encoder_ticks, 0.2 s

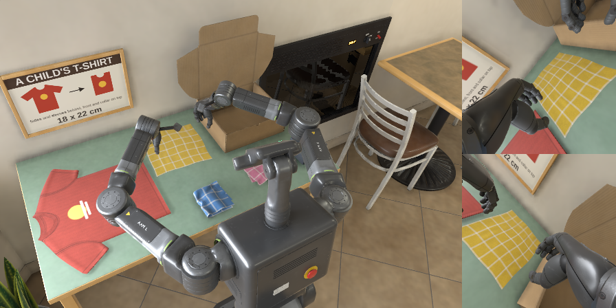R joints 106 24 -86 68 75 -68 33, 682 -105 159, -1 0 -100, 97 24 -1, 39, tips 15 20 124, 21 74 125, 4 74 125, -13 74 122, -28 76 109. L joints 95 25 -75 70 68 -68 24, 681 105 115, 0 0 -100, -94 35 0, 39, tips 15 -20 124, 21 -74 125, 4 -74 125, -13 -74 121, -28 -77 110. Torso joints 192. Base. Camera -365 417 1157, 60 -38 -71, -50 -87 4
3258,2326,1069,2827,2902,1279,2423,39,15,20,124,21,74,125,4,74,125,-13,74,122,-28,76,109,3133,2337,1196,2846,2818,1279,2326,39,15,-20,124,21,-74,125,4,-74,125,-13,-74,121,-28,-77,110,192,0,0,2048

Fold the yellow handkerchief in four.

3229,2263,1046,2715,2888,1330,2405,39,15,20,124,21,74,125,4,74,125,-13,74,122,-28,76,109,3126,2263,1192,2696,2801,1316,2295,39,15,-21,124,21,-73,125,4,-74,125,-13,-75,121,-28,-76,109,192,0,0,2048
